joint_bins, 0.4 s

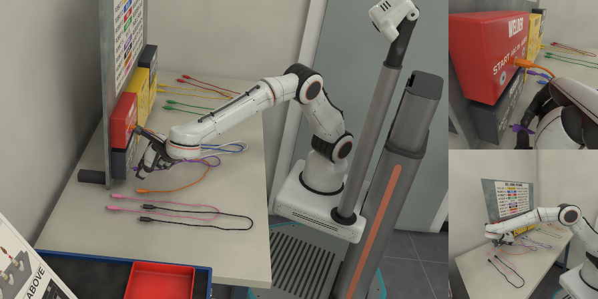R joints -61 34 74 -76 99 120, 546 488 49, 46 18 -87, 37 -93 0, 0, tips 24 52 154, 26 80 156, 9 64 89, -15 61 79, -31 59 72. Torso joints 310. Base. Camera -102 1474 918, 30 -78 -55, -90 -42 11

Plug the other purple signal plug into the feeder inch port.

130 134 119 127 129 124 1 128 128 128 128 128 128 128 128 128 128 128 128 128 128 128 128 128 128 128
